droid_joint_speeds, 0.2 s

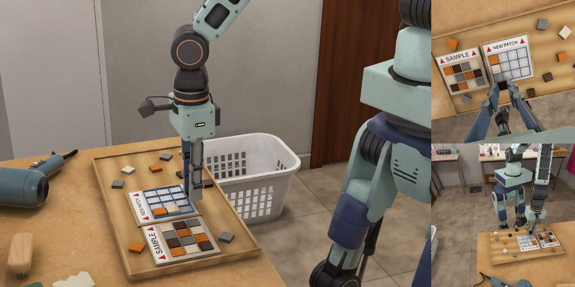R joints 2 47 -21 101 25 38 -20, 508 -161 61, 0 0 -100, -31 -95 0, 23. Torso joints 431. Base. Camera 1099 660 653, -55 -70 -44, -79 62 0

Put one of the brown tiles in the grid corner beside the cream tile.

[-0.01, 0.14, -0.01, -0.23, 0.02, 0.11, 0.15, 0.86, 0.000, 0.000, 0.000, 0.00]
